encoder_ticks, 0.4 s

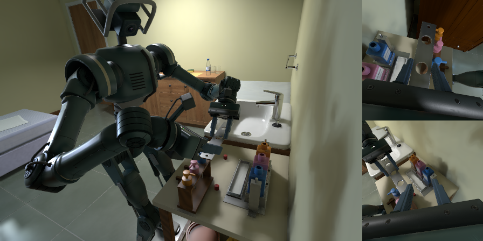R joints 26 51 -5 105 -84 75 -38, 500 -258 286, 42 73 -53, 87 -50 0, 43. L joints 50 20 -50 97 -103 74 -33, 459 -52 200, 0 -72 -69, -100 0 0, 41. Torso joints 446. Base. Camera 642 -641 546, -45 79 -42, 88 46 -8
2343,2633,1992,3237,1089,2897,1615,43,2615,2274,1478,3147,881,2891,1669,41,446,0,0,2048

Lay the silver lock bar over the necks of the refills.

2342,2633,1992,3237,1090,2897,1614,43,2705,2198,1492,2839,946,2897,1463,32,446,0,0,2048
